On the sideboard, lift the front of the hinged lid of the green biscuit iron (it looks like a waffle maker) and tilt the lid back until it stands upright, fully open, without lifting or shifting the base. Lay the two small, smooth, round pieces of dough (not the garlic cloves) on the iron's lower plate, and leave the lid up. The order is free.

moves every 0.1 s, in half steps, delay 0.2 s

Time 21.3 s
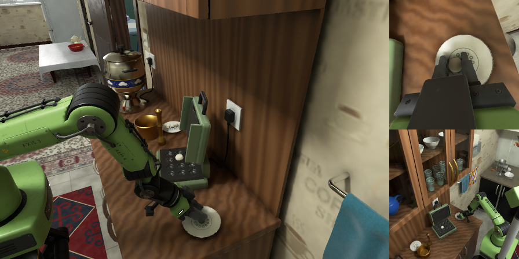C532 R502666392562576520531500405028e448561365

hold
R497502500
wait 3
R496482499
R492460497
R492448497
R491446496
R492454497
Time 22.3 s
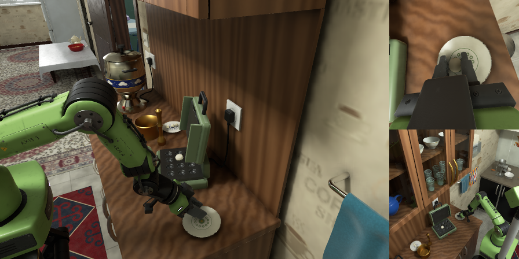C532 R501662392562576520531500405028e446557365

R494464498
R496476499
R498484499
hold
hold
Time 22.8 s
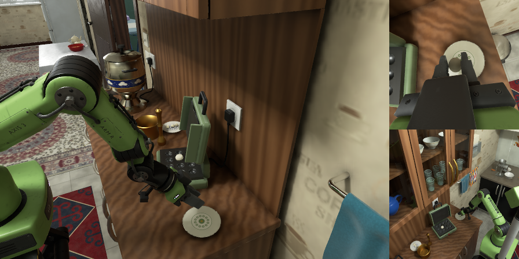C532 R499650391562576520531500405027e442547365

hold
R483500522501496498500
R466498552501492498500
R453496575500490500500
R445494589500488500500e484488553
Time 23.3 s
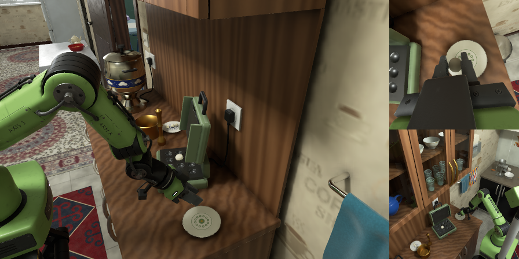C532 R497649394562576522532501405027e441546366

R441494596500486500500
R443496595500484500500
R446494597498484499500
R449496600500484500500
R460500595500486500500
